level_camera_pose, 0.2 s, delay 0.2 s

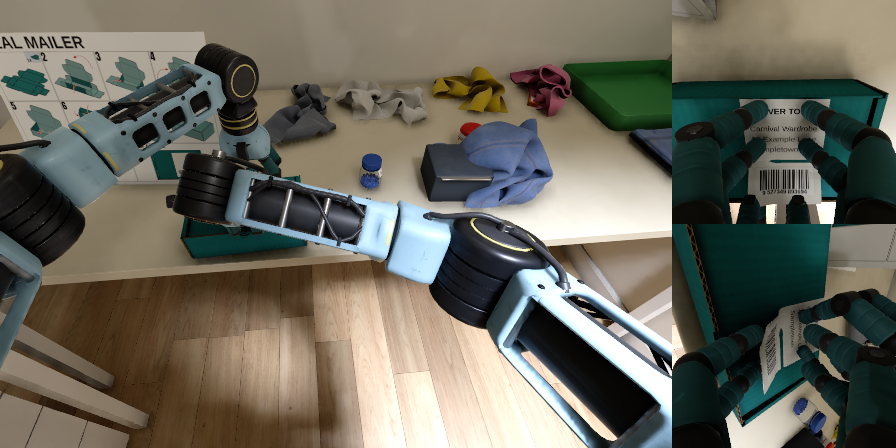R -156 427 408, -7 76 64, -9 -65 76, 31, tips 18 -23 131, 19 23 131, -19 23 131, -19 -28 131. L -157 446 480, -1 100 4, 99 0 12, 25, tips 19 21 131, 19 -20 131, -19 -24 131, -19 21 131. Base. Head 2 50. Camera 1306, 0 77 64, 100 0 0
R461607352493576564491435576031t500500500i500500500m500500500r500500500 L461611370499600504599500512025t500500500i500500500m500500500r500500500 B500500500 E500500

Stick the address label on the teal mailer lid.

R461607352493577564492436576031r500504499 L461614370500600504599499512027t500501500i500498500m500505500
